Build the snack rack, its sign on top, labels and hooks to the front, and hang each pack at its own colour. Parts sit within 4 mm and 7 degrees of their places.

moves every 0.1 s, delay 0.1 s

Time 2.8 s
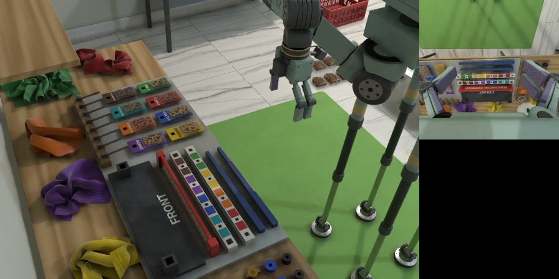C543 R545669469500600500541500409120e550639554

hold
R500497500
R500491500e500491500
R500485500e500484500
R500485500e500483500
R500491500e500490500
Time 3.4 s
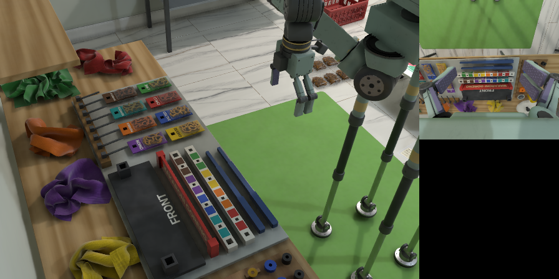C543 R545664469500600500541500409120e550635554

hold
hold
hold
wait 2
B503497500
B507491500
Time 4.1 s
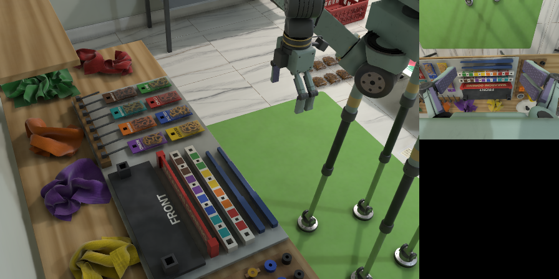C543 R545662469500600500541500409120e550633554

B512485500
B517480500
B521474500
B525469500
B528465500
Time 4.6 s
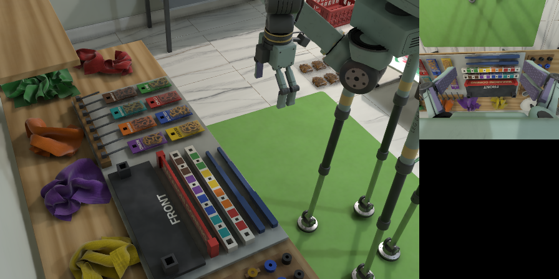C543 R533662475500600500541500409120e540633559

B531463500
B533461501
B533460501
B534458500
B534459500
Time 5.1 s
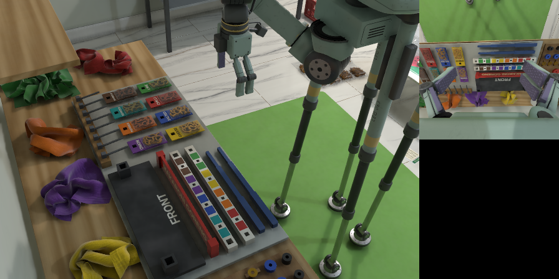C543 R509662487500600500541500409120e516633570

B533460500
B530464500
B527466500
B524470500
B521475500
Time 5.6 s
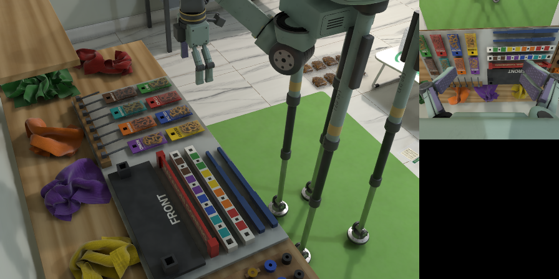C543 R485663499500600500541500409120e492633583

B516481500
B511486501
B507492501
hold
hold
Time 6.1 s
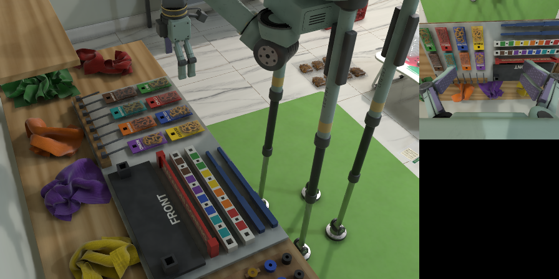C543 R475663504500600500541500409120e480633588

hold
hold
hold
hold
hold
R503504497500503499460
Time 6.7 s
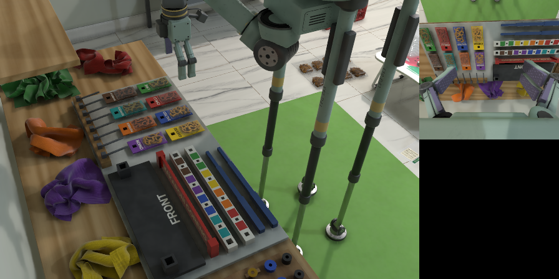C543 R475663503500600500541500409120e480633588

R506510494499506498460
R511517488499510497460
R515524484498514495460e492508494
R518528480498517495460e486515491
R518528479498518495460e483519488
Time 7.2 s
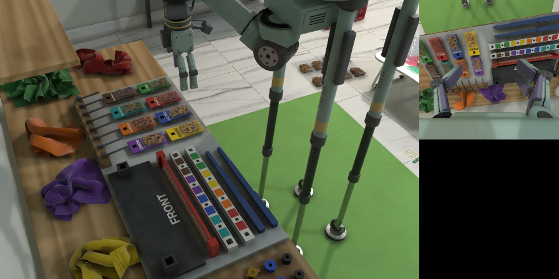C543 R480670499505600498527497404099e479634586

R519527477498518494460e484518486
R520528474497518494460e486516485
R521526472497518494460e485519482
R522525470497518494465e486516480
R522525468498518494500e489509478
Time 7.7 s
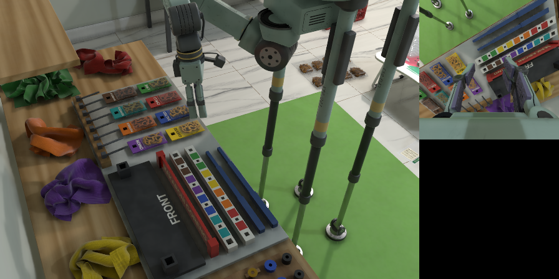C543 R491685485513599491492492401053e470643578

R522524468498518494500e488514475
R522523468497518495500e489515476
R521523468497518495500
R520522470497518494500
R519521472497518494500
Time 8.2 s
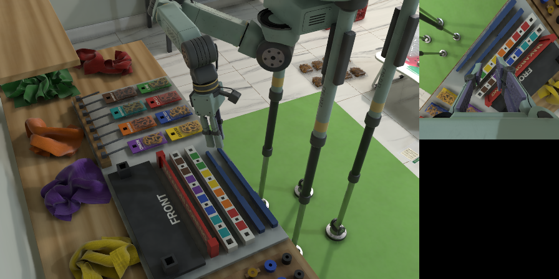C543 R503699467519597482458492409027e464649564

R517521475497519495500
R516520477497518495500
R516520478497518494500
R515520478497518494500
R514519479497518495500e499502482
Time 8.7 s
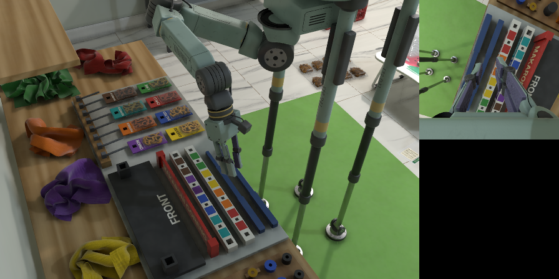C543 R513710454522593471429495430027e464649554

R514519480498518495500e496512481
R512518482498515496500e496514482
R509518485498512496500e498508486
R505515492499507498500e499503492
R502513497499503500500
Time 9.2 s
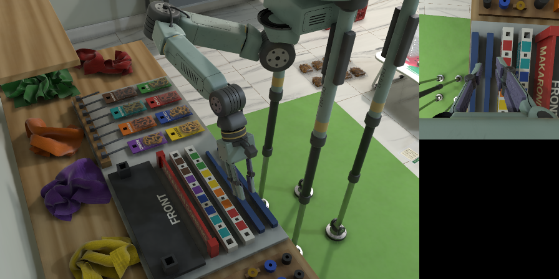C543 R520721443520590462412500453027e462653544

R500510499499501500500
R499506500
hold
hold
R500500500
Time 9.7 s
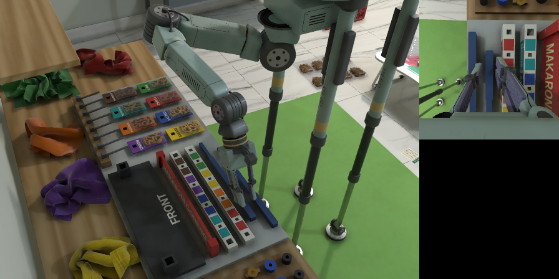C543 R520725442519590461410500456027e462655543

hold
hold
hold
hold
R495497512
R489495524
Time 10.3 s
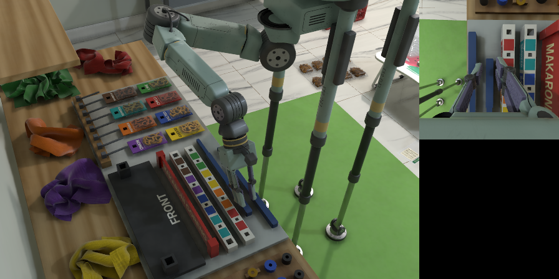C543 R520725443519590461410500456027e462654543

R484495531
R483499531
R489503519
R496505507
hold
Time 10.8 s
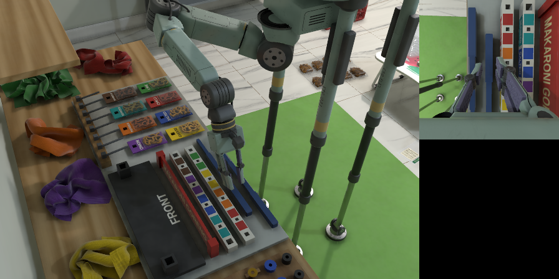C543 R513725456519590460410500456027e462655561

R500502500
hold
hold
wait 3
R500503500
R500508500
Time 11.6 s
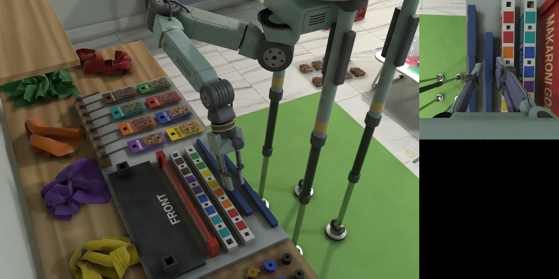C543 R513725456519590461410500456027e462656561

R500512500
R500514500
R500512500
R500508500500500500473
hold
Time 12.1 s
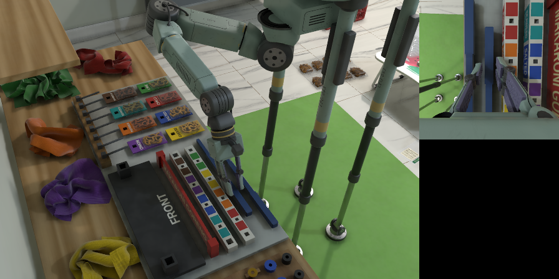C543 R513731456520590460410500456027e461658559

R500500500
hold
hold
hold
R500496500
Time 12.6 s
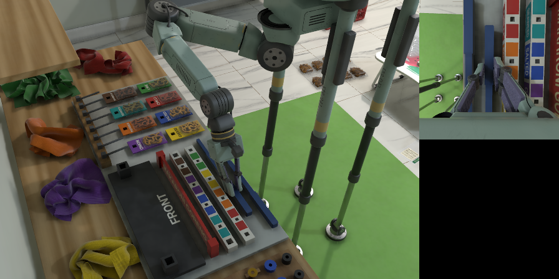C543 R513732456520590461410500456018e461658559

R500492501
R499487501501500501500
R498482502501498503500
R495477504503494508500
R491475507505490513500
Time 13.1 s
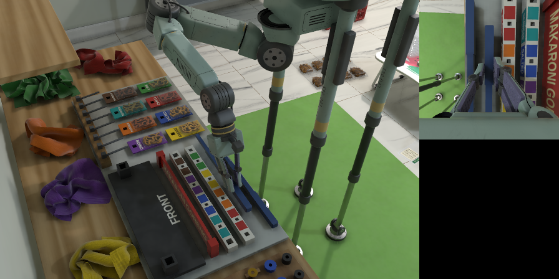C543 R513727457518591462411499455017e462655560

R486475509506487517500e505484494
R480475510506486519500e500498495
R474476511507485520500e499500497
R469478511507485520500e500500499
R463480510507486519500e500501503
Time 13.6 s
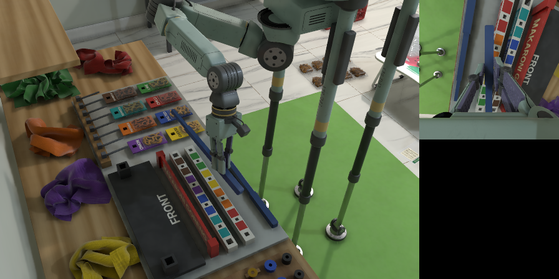C543 R504713462496596473428479434017e464648558

R458483509506487519500e502497507
R455485509506486519500e500503509
R454486510507486520500e500502511
R455488509507487519500
R455489508506486520500
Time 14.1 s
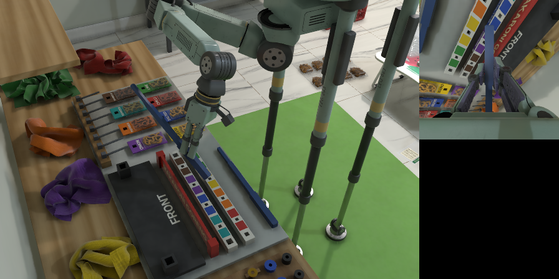C543 R482704467468593480458468415017e464649562

R456491508506485520500e501505515
R458493508507485520500e499510515
R459495507507485521500e503502516
R464495505506485521500
R467496505507485521500e505499518
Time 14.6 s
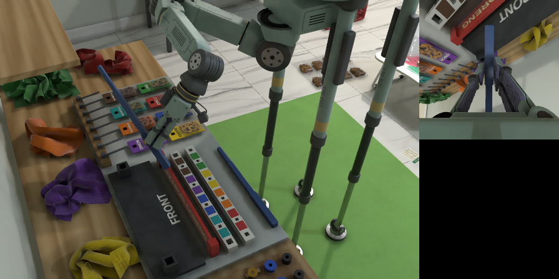C543 R458700472442579479495471404017e466649570

R470498504507485521500e500513518
R474499502506484521500e502511518
R478500502506484520500e506502518
R483501501506486518500e506498515
R487503500505488516500
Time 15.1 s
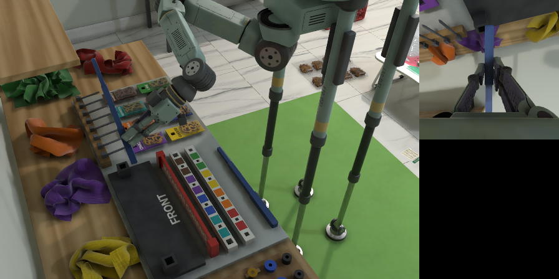C543 R443698473423555468531489406017e468651580

R492506500503492510500
R497508501502497504500
R499507500501499501500
R500505500
hold
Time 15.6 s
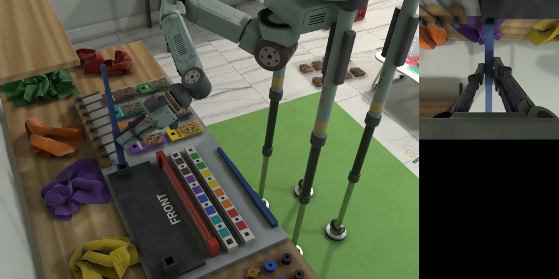C543 R439701473420545461544500410017e469652583

hold
hold
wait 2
R501501500499500501500
R501503500
R501505500
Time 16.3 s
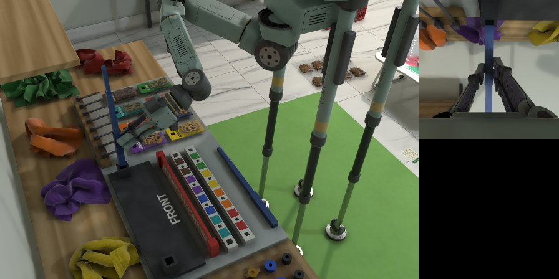C543 R439702474419544460544500410017e469652583

R501505500500501501500
R501505500
R501505500500500500500
R500503500
R500501500
